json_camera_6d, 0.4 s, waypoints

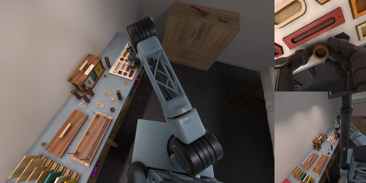R -30 -258 1173, 0 48 88, 77 -55 31, 37, tips 0 -30 175, 30 24 177, 0 31 178, -30 24 177. Base. Camera 1723, 0 -49 -87
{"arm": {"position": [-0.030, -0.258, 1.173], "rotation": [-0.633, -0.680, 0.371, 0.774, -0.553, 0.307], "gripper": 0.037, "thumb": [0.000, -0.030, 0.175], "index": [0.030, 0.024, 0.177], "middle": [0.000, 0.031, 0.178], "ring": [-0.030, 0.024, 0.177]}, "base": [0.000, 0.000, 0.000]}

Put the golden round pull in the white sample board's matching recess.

{"arm": {"position": [-0.030, -0.258, 1.173], "rotation": [-0.633, -0.680, 0.371, 0.774, -0.554, 0.307], "gripper": 0.041, "thumb": [0.000, -0.032, 0.176], "index": [0.030, 0.026, 0.177], "middle": [0.000, 0.032, 0.178], "ring": [-0.030, 0.026, 0.177]}, "base": [0.000, 0.000, 0.000]}
